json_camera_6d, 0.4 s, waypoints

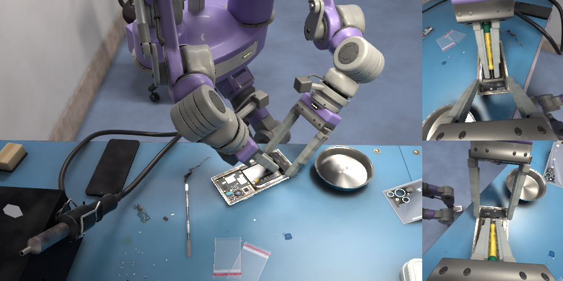R 118 46 770, 57 37 73, 45 60 -66, 11. L 141 38 778, -54 77 34, -45 -60 66, 66. Camera 1365, -7 -71 -70
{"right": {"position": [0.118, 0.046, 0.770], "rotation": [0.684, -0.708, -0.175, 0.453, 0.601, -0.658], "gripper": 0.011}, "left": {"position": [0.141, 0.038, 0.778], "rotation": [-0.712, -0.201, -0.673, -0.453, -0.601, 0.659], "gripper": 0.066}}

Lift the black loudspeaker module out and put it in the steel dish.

{"right": {"position": [0.120, 0.049, 0.774], "rotation": [0.689, -0.705, -0.169, 0.455, 0.602, -0.656], "gripper": 0.000}, "left": {"position": [0.137, 0.040, 0.777], "rotation": [-0.707, -0.208, -0.676, -0.452, -0.602, 0.659], "gripper": 0.061}}
